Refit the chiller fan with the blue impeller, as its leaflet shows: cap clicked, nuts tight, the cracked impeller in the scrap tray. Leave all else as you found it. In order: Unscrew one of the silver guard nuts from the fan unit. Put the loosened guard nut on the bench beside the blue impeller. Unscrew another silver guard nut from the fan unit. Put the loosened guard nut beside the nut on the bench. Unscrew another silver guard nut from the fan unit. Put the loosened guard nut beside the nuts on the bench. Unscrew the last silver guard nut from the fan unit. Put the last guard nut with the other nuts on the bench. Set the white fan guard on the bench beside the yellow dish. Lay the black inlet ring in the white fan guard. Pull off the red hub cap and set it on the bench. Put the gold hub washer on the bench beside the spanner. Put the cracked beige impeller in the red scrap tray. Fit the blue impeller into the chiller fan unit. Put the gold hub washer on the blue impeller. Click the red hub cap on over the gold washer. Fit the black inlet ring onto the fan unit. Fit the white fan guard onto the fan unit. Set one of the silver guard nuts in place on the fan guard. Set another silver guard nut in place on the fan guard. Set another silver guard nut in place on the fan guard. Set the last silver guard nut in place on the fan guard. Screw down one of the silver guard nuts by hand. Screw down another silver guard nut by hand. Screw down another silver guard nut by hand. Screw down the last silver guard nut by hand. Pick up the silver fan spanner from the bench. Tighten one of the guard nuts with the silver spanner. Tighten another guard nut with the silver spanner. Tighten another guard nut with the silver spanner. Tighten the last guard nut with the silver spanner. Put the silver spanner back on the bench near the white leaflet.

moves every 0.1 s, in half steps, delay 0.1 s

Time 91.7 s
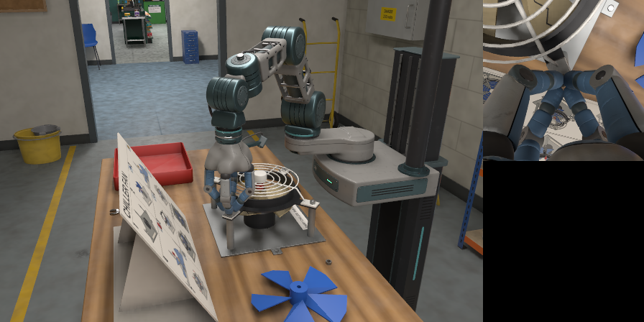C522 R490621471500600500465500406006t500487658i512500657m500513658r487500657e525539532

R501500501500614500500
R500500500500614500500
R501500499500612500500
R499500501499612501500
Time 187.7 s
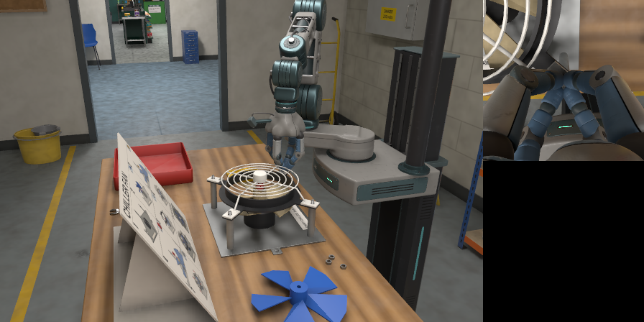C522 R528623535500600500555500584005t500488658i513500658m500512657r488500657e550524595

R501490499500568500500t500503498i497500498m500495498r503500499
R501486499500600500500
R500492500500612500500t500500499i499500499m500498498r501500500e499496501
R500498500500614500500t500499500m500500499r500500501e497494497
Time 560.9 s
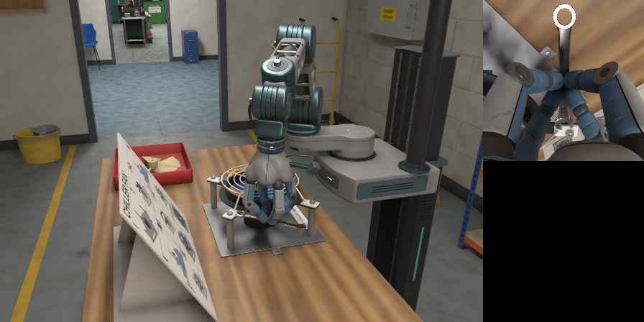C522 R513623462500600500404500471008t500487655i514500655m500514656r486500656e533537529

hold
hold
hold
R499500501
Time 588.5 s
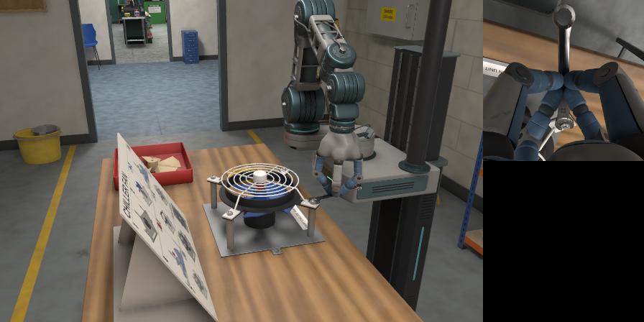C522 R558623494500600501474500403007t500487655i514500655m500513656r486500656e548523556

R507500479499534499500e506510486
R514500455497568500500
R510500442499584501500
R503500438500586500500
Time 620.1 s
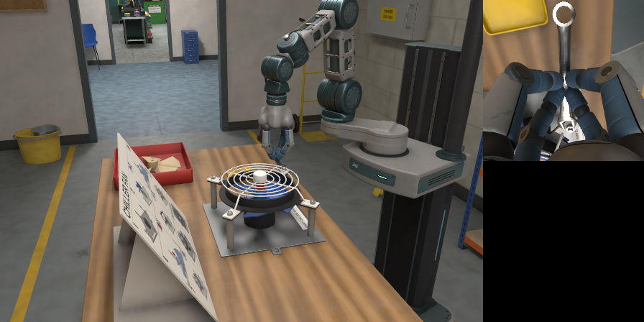C522 R523623556500600501578501437010t500487655i516500656m500516657r490500657e572522595

R516502485497510500500
R520502483497512500500
R521496487500512500500
R518494490500508500500
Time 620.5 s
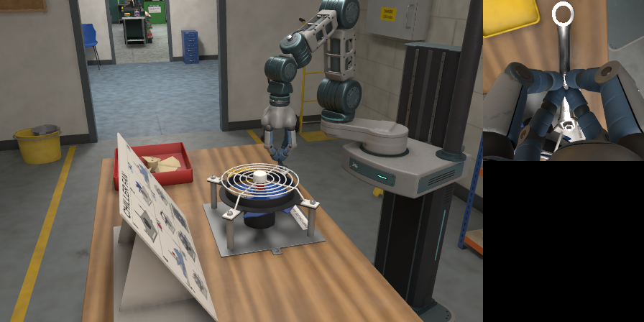C522 R525623555499600500572501431010t500487655i516500656m500516657r490500657e574522596

R517496492500504497500
hold
hold
R501496499500492497500
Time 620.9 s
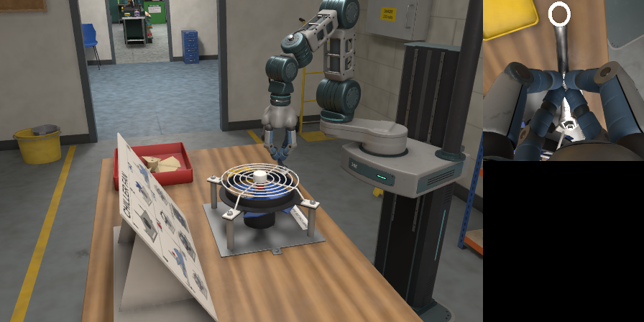C522 R526623555499600501571501430011t500486656i515500656m500516657r490500657e574522596

R489494508500484497500
R483496520500484497500
R481502530500490497500e490504513
R489504523499494499500
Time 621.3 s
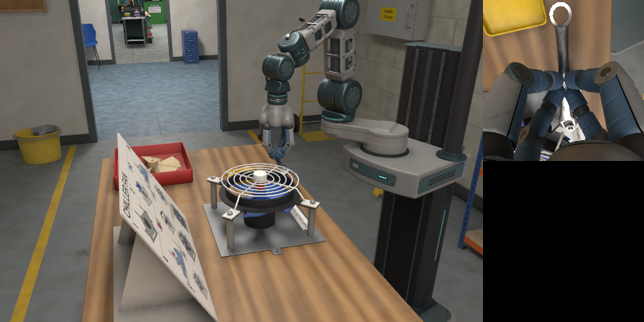C522 R522623558500600501578501437010t500487655i515500655m500516657r490500657e572523597

R496498510
R497494500
hold
hold
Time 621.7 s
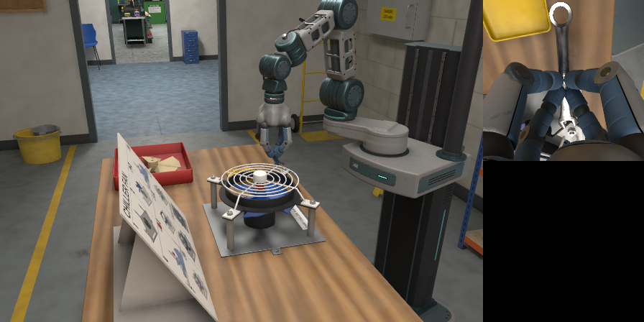C522 R522622559500600500578500438010t500487655i515500655m500516657r490500657e572523598

hold
R499508493500498500500
R499510487
R502504487
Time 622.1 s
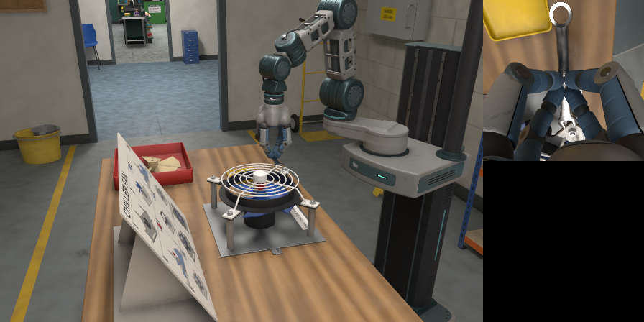C522 R522623558500600500579500439010t500487655i515500655m500516657r490500657e571523597

R504500487
R506500483
R506500477
R511500475499504501500
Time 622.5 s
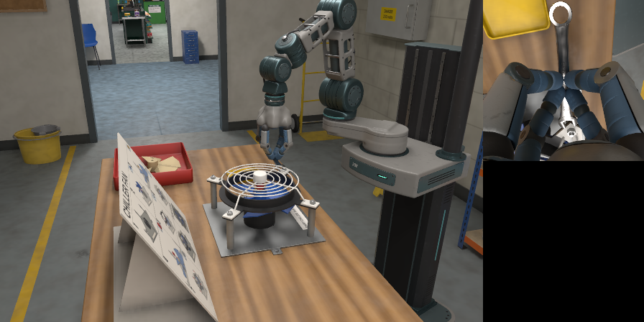C522 R522624558500600501579500438010t500487655i515500655m500516657r490500657e571523596

R516494470499508501500
R521496470497510500500
R524498470497510500500
R520498469
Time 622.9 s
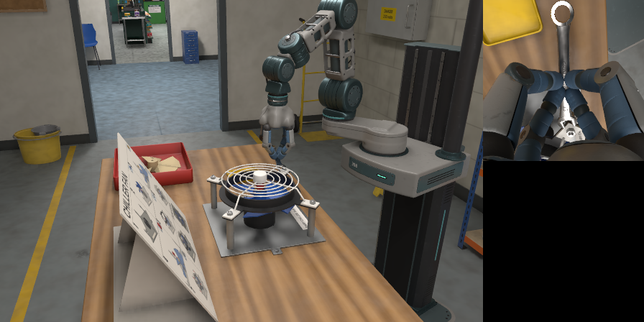C522 R525623558500600502572502430009t500487655i515500656m500516657r490500657e573523597

R512498469494498500500
R509498469
hold
hold
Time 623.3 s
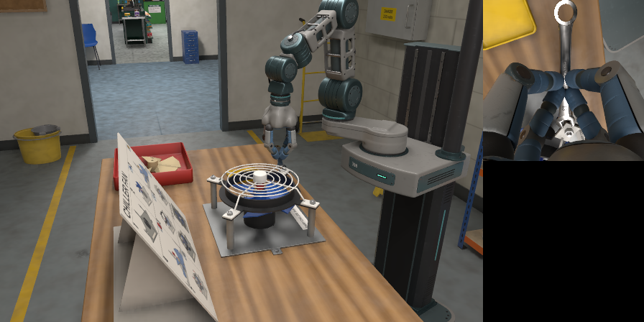C522 R526623558500600502570502428009t500488655i516500656m500515657r490500657e573522597

R489496477494484500500
R475494486494476500500
R472496497494478500500
R473500507496486501500
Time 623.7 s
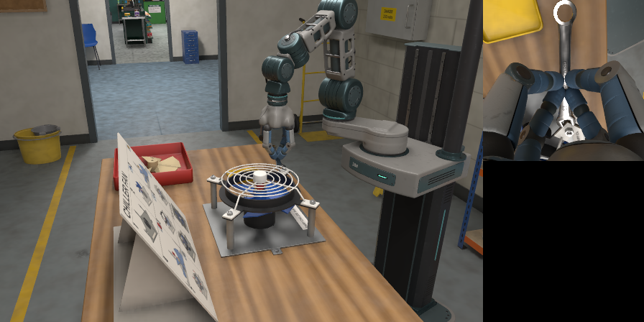C522 R523623558501600502578500437009t500487655i515500655m500516657r490500657e572523596

R483502508
R491496506
R497494503
R500496503
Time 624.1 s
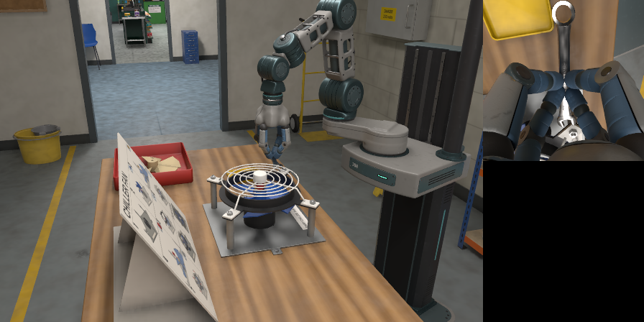C522 R521623559500600501580500439009t500488655i515500655m500516657r490500657e571523596

hold
R501486501
R501460501
R510468524
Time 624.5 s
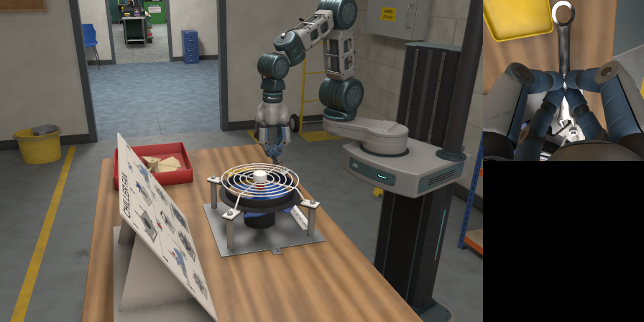C522 R521621559500600501579500439009t500488655i515500655m500516657r490500657e572523597

R524518561
R529568578499500499500
R525594568
R517600545499500501500
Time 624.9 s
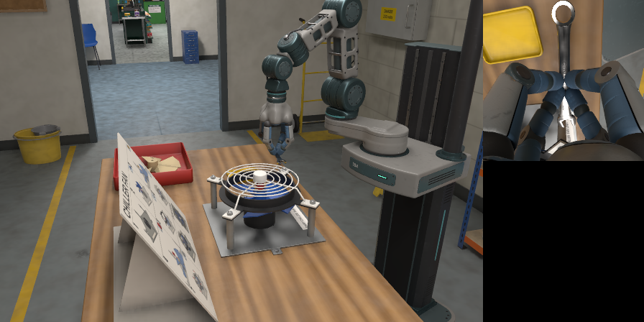C522 R526630573501600500579499439009t500488655i515500655m500516657r490500657e576522603

R510594524
R506576511
R503554503
R501532499
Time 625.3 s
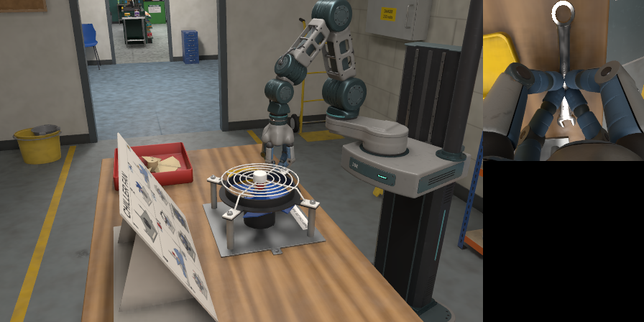C522 R527646576500600499579500439009t500488655i515500655m500516657r490500657e568524600

hold
R500504500
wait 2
R500500500500500500500
hold
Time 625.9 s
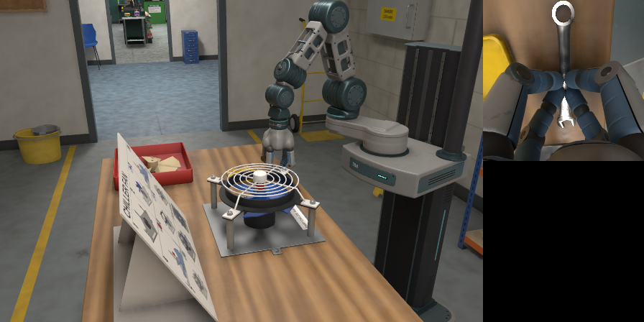C522 R527648576500600499579500439009t500487655i515500656m500516657r490500657e566525598

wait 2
Rt500511493i480500488m500477486r525500484
Rt500503497i489500493m500487492r512500491
Rt500493500i503500499m500502498r494500498
Rt500487503i510500502m500509501r485500501
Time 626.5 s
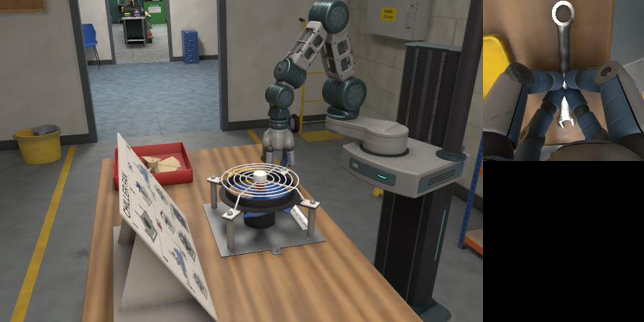C522 R527648576500600499579499439010t500487655i515500655m500516656r489500657e566525598

Rt500487503i512500503m500511501r484500501
Rm500511502r486500502
Rt500497501i504500501m500505501r495500501
Rm500500501
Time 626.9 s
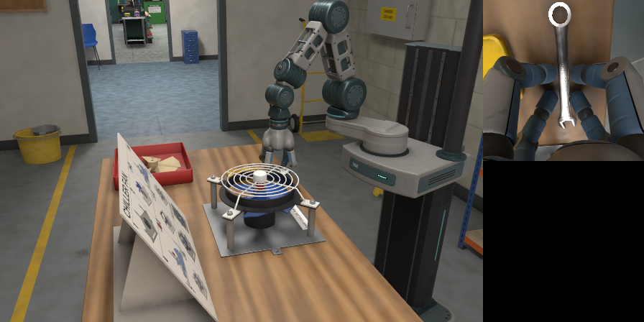C522 R527648576500600499579500439033t500474657i525500657m500527657r473500657e566525598

Rr501500500
Rr501500500
R500498500m500499500
R500488500m500499499r501500500
R500476500501500499500
R500466500t500501500
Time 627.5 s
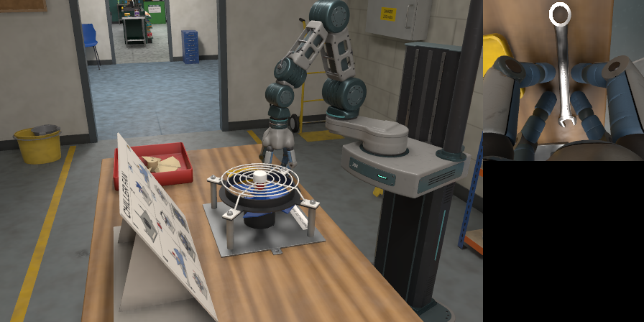C522 R527647576500600499579500439033t500474658i526500657m500525658r474500658e567525599

R500466500
hold
R500496500
hold
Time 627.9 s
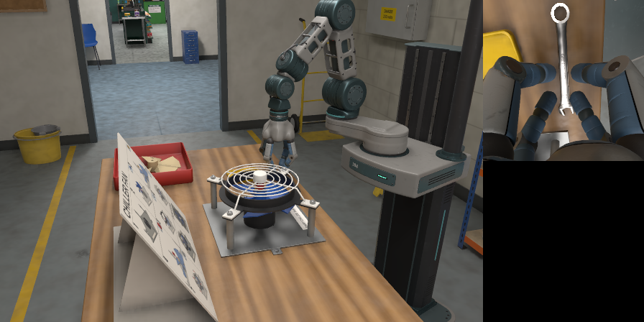C522 R527641576500600499579500439031t500475658i526500657m500525657r474500658e571524601

hold
R501518501501492501500
R500538503501486501500
R501542501e472514488
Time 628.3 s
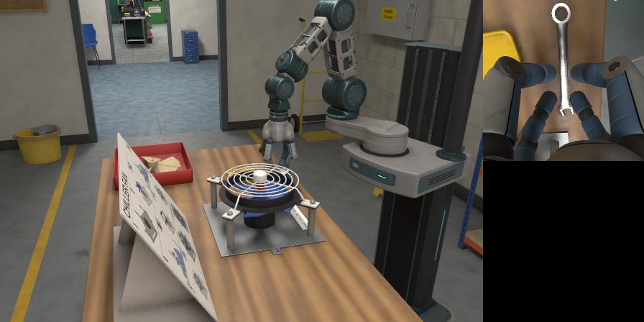C522 R527643576500600500581500442031t500475658i526500657m500525657r474500658e568525599

R500532500e479514493
R501518501
Rt500499500
hold
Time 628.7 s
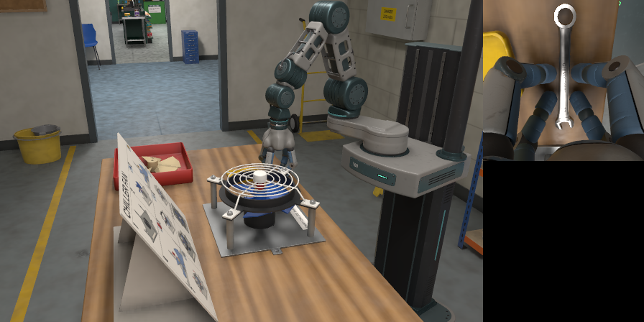C522 R527648577499600500583501444030t500475658i526500657m500525657r475500657e566526598

Rm500501501
Ri500500501
Rt500504500i496500500m500496500r504500500
hold
Rt500505500m500496500r505500500
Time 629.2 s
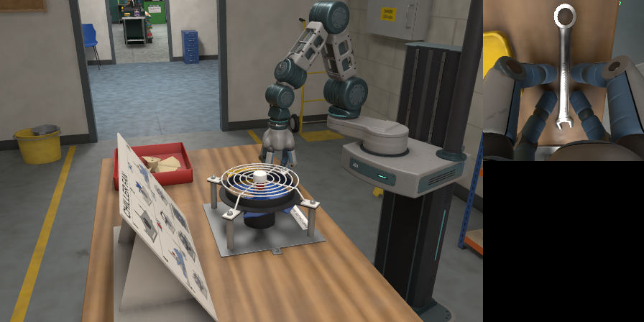C522 R527648577499600500583500444028t500477657i525500657m500524657r476500657e566526598

Rt500505500i496500500m500496500r505500500
Ri496500500m500496500
Rt500504500r504500500
Rt500505500i496500500m500496500r504500500
Ri496500500m500496500r504500500
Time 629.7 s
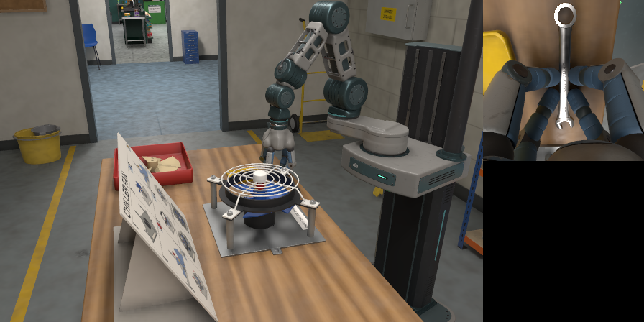C522 R527648576499600500583501444018t500482657i521500657m500520657r481500657e566526598

Rt500499500i501500500r504500500
Rm500501500r505500500
Rm500501500r505500500
Rr505500500
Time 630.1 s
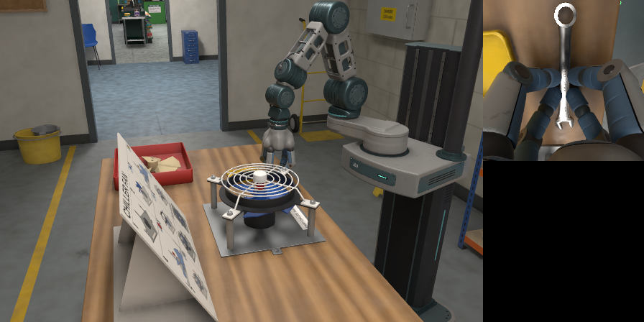C522 R527648576499600500583501444016t500483657i520500657m500518657r485500657e566526598

R503512503501500499500r505500500
Ri501500500r505500500
Rr506500499
Rt500502499i496500499m500497499r505500498
Rt500509496i485500494m500486494r515500492
Rt500515492i476500488m500477488r524500485
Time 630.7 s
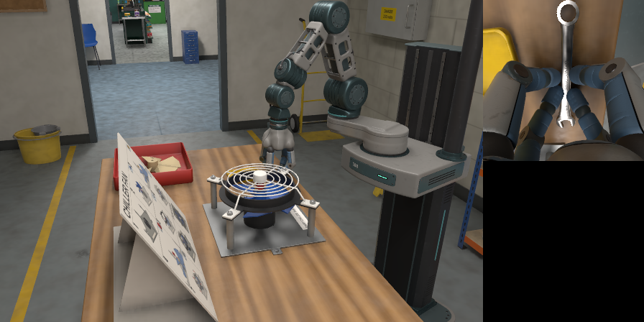C522 R527648576499600499583500444014t500485656i519500657m500518657r488500657e566526598

Rt500515492i475500486m500475485r526500483
R503510506t500512493i478500487
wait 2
R503486506501504499500
R504458504501514499500
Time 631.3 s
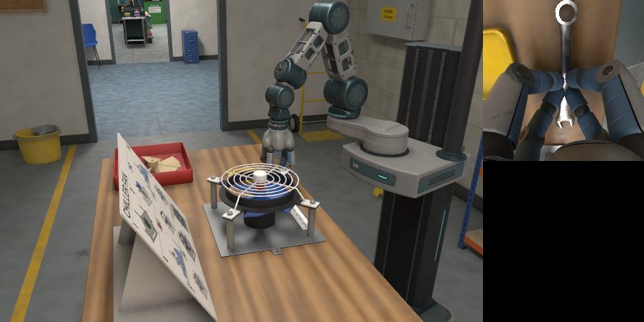C522 R527648576499600499583500444009t500488655i517500655m500516656r489500657e566526598

R509424489501536501500
R520404475500558500500
R531400458501570499500
R543406444501572499500
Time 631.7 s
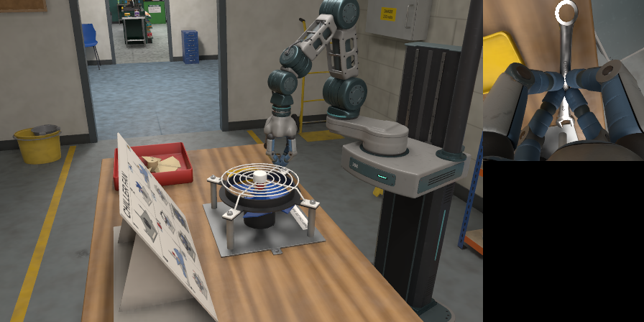C522 R530631573499600500561500421009t500488655i517500655m500516656r489500657e580522605

R554422430500572497500
R560438421499572499500
R556472428499570499500
R547504440500564497500
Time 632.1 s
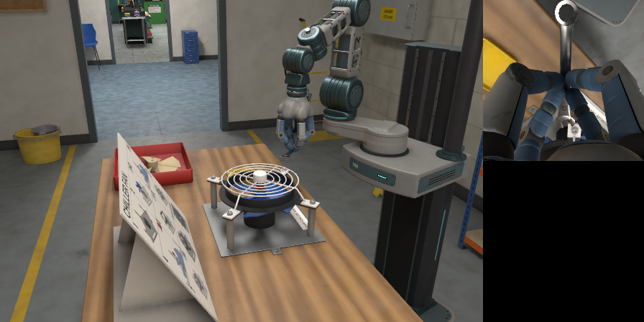C522 R541616559498600500513500401009t500488655i517500655m500516656r489500657e585522608

R527530465500540497500
R510540487499516499500
R501528499
hold
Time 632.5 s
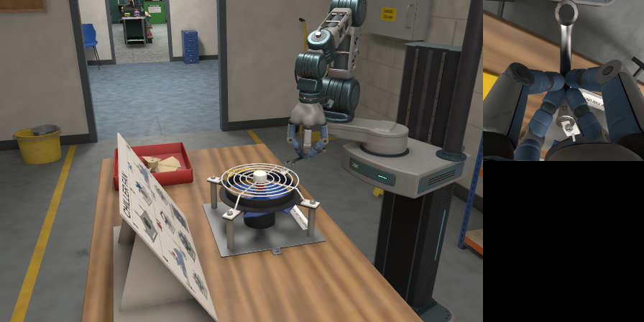C522 R546621552499600501488501401009t500488655i517500655m500516656r489500657e582522605

R500500500
hold
hold
R493500496500496500500
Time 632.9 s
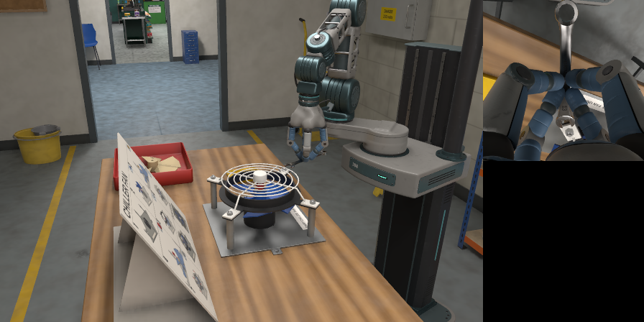C522 R546623552500600500488500401009t500488655i517500655m500516656r489500657e582522604

R486502494500492500500
R486502491
R490500490
R492498489
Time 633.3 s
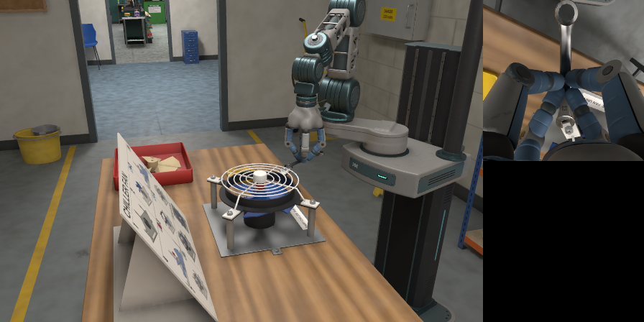C522 R544623551500600500492500400009t500488655i517500655m500516656r489500657e580522601

R493500487
R494500491
hold
hold
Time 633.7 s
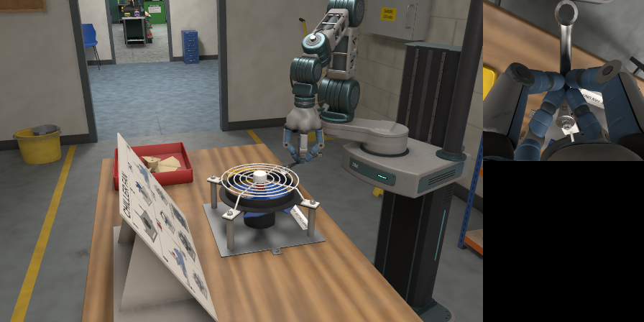C522 R543623549500600500492500400009t500488655i516500655m500516656r489500657e579522600

hold
R500500494500504500500
R500500489500508500500
R503500483500512500500
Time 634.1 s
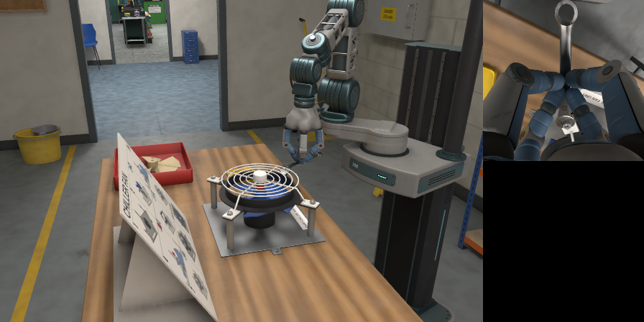C522 R543623548500600500490500401009t500488655i516500655m500516656r489500657e579522599

R509500480500514500500
R513500470499520499500
R516500462499524499500
R513500465497516500500
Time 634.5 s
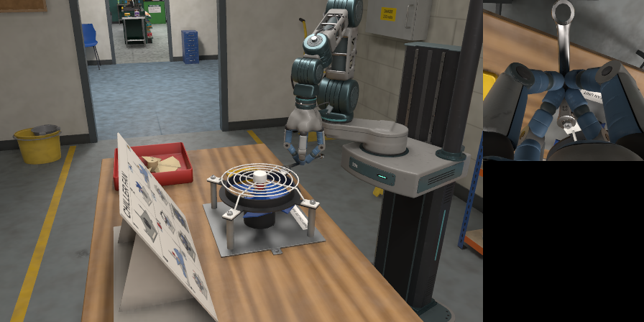C522 R544623546500600501476501403009t500487655i515500655m500516656r489500657e578522597

R510494470
hold
hold
hold
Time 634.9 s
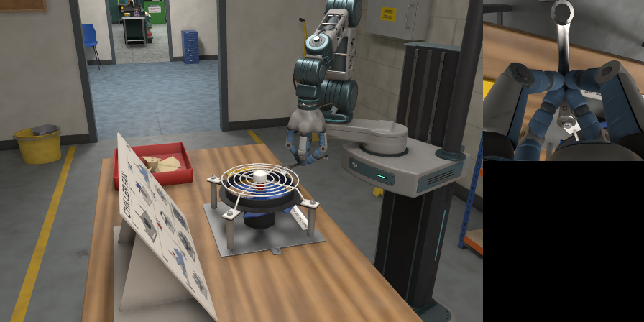C522 R545623545500600502471502404009t500487655i515500655m500516656r489500657e577522597

R507496473494500500500
R507496470494504500500
R509496469494504500500
R507496470494504500500
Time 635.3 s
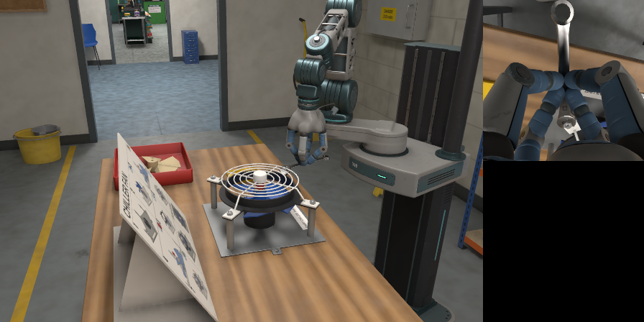C522 R545623545500600502468502405009t500487655i515500655m500516656r489500657e577522596

R509502469494506500500
R507502468494506500500
R507498468496506499500
R507498468496506499500
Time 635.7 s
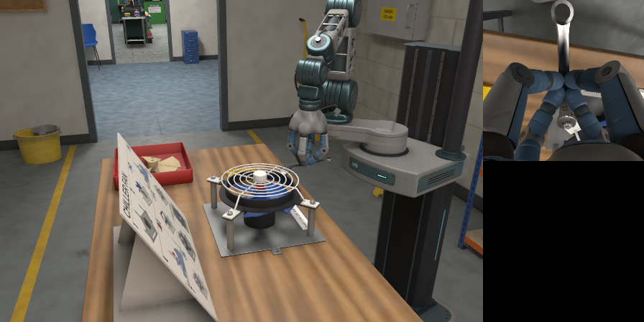C522 R545623544499600502462502408009t500487656i515500655m500516656r489500657e577522595

R506498466494506497500
R506498466493506499500
R504500468494504500500
R504500468494504500500
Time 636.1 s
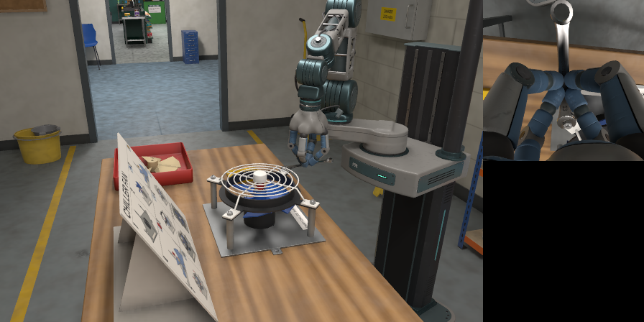C522 R546623543500600502456502410010t500487656i515500655m500516656r489500657e577522595

R500500494500500500500
R499500496497498500500
R500500494
hold
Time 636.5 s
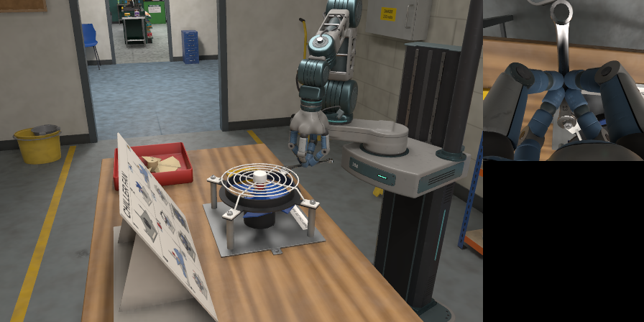C522 R546623543499600503456502410010t500487656i515500655m500516656r489500657e577522595

R499494493499502499500
hold
R499496493496502499500
R497498497493496499500
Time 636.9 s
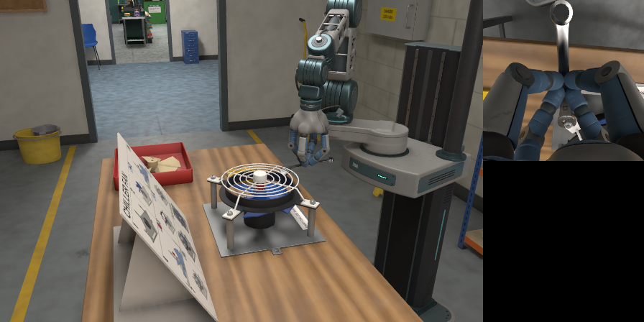C522 R546623543500600502456502410010t500487655i515500655m500516656r489500657e577522596

R496498501490488499500
R497498506493484499500
R500498508497484500500
R507504516499482501500
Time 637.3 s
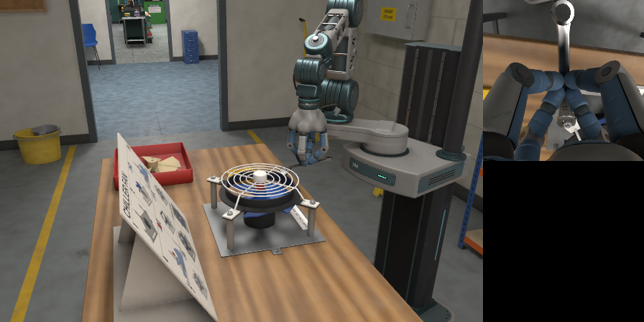C522 R545623544501600498463499407009t500487655i515500655m500516656r489500657e578522598

R513504524499482501500
R511500520500486500500
hold
hold
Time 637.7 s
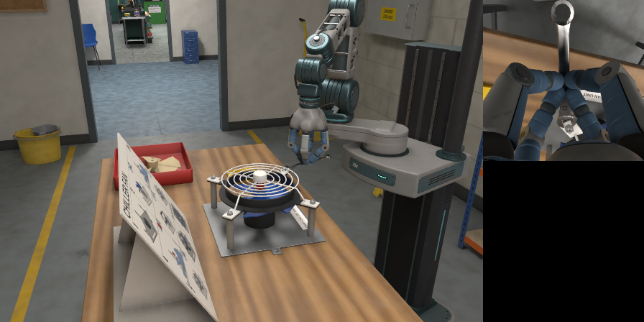C522 R547623548500600498472498404009t500487655i515500655m500516656r489500657e580522601

R500474500500496500500
R494448500500488500500
R463434500500472500500
R429436497500458500500
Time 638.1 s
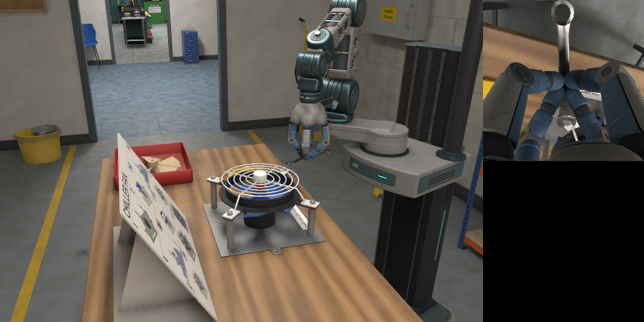C522 R546616548501600498479498402009t500487655i515500655m500516656r489500657e582522604

R401450494500452500500
R385464495501450501500
R376478496501448501500
R376486496501448501500
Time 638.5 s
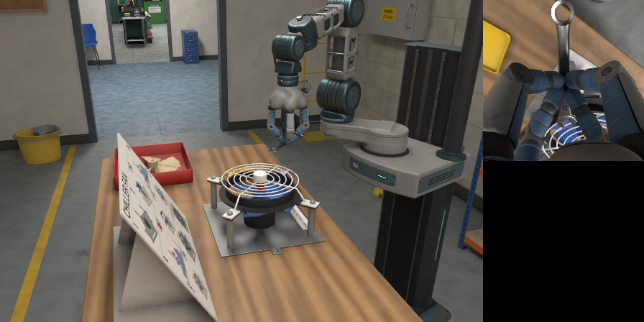C522 R524606547502600498514498401009t500487655i515500655m500516656r489500657e572522594

R376496496500450503500
R376500493500450503500
R374506495501448504500
R376514493501448504500e408546461
